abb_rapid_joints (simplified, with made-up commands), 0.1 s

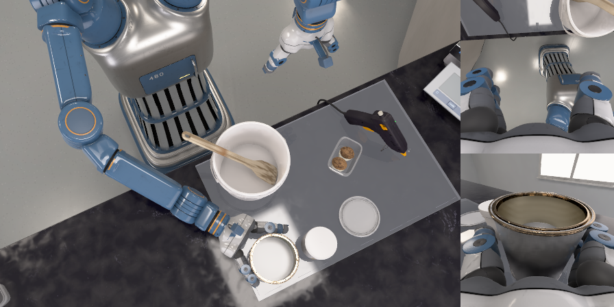R joints 21 90 54 56 -69 -13 73, 790 12 88, 83 54 -9, 55 -84 0, 115, tips 0 -72 116, 15 71 117, -15 70 117. L joints -7 14 -3 86 -19 82 98, 456 242 320, 0 0 -100, 0 -100 0, 115, tips 0 72 116, 15 -71 117, -15 -71 117. Torso joints 215. Camera 801 -82 1098, -26 12 -96, 43 90 0
T_ROB_R: MoveAbsJ [20.9,89.7,54.4,56.4,-69.0,-13.3,73.3], v10, fine, tool0;
T_ROB_R: g_MoveTo 114.6;
T_ROB_R: Set_thumb [0.0,-71.7,115.7];
T_ROB_R: Set_index [15.3,70.5,117.4];
T_ROB_R: Set_middle [-15.3,70.5,117.4];
T_ROB_L: MoveAbsJ [-7.3,14.5,-3.0,85.6,-19.5,82.0,97.5], v10, fine, tool0;
T_ROB_L: g_MoveTo 114.6;
T_ROB_L: Set_thumb [0.0,72.0,115.6];
T_ROB_L: Set_index [15.2,-70.7,117.3];
T_ROB_L: Set_middle [-15.2,-70.7,117.3];
Set_torso [215.4];

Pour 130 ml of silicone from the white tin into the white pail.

T_ROB_R: MoveAbsJ [20.1,91.3,55.8,53.6,-74.1,-12.4,77.2], v150, fine, tool0;
T_ROB_R: Set_thumb [0.0,-71.6,115.8];
T_ROB_R: Set_index [15.3,70.4,117.4];
T_ROB_R: Set_middle [-15.3,70.4,117.4];
